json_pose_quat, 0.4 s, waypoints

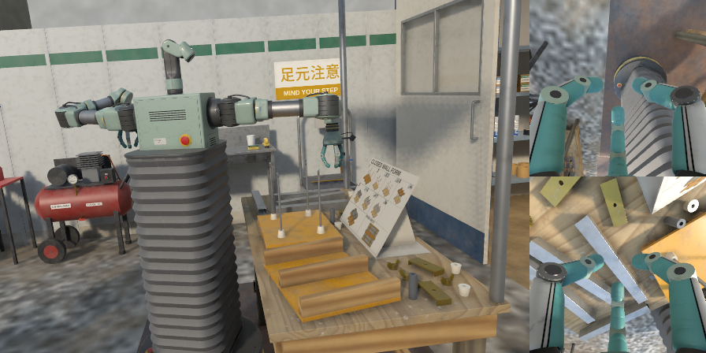R 333 -592 188, -10 -3 -99, -73 68 5, 39, tips 0 -28 147, 24 14 147, -24 14 147. L 350 421 314, 0 0 -100, 82 -57 0, 41, tips 0 28 146, 25 -14 147, -25 -14 147. Base. Camera -1491 -683 537, 95 22 -21, 21 -98 -7
{"right": {"position": [0.333, -0.592, 0.188], "rotation": [0.052, 0.400, -0.915, -0.007], "gripper": 0.039, "thumb": [0.000, -0.028, 0.147], "index": [0.024, 0.014, 0.147], "middle": [-0.024, 0.014, 0.147]}, "left": {"position": [0.350, 0.421, 0.314], "rotation": [0.001, -0.885, -0.465, 0.002], "gripper": 0.041, "thumb": [0.000, 0.028, 0.146], "index": [0.025, -0.014, 0.147], "middle": [-0.025, -0.014, 0.147]}, "base": [0.000, 0.000, 0.000]}

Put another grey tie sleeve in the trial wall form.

{"right": {"position": [0.324, -0.675, 0.121], "rotation": [0.084, 0.620, -0.780, 0.014]}, "left": {"position": [0.350, 0.422, 0.314]}}
